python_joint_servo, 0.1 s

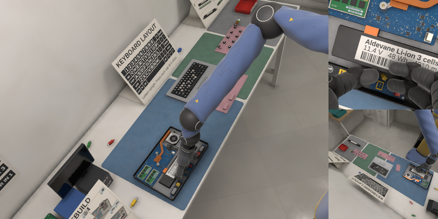R joints 88 -7 -125 87 -45 -9 -120, 670 281 25, 13 18 -97, 56 -83 -8, 14, tips 0 -19 159, 15 18 160, -15 17 160. Torso joints 837. Base. Camera 89 583 1239, 58 -28 -77, -58 -80 -14
arm.servo_j([1.532, -0.120, -2.175, 1.513, -0.793, -0.151, -2.097])
arm.gripper.move(0.014)
arm.move_thumb(0.000, -0.019, 0.159)
arm.move_index(0.015, 0.018, 0.160)
arm.move_middle(-0.015, 0.017, 0.160)
torso.move(0.837)
base.move(0.000, 0.000, 0.000)

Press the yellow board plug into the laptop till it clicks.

arm.servo_j([1.526, -0.120, -2.178, 1.508, -0.789, -0.154, -2.101])
arm.move_middle(-0.015, 0.018, 0.160)
base.move(0.000, 0.000, -0.001)
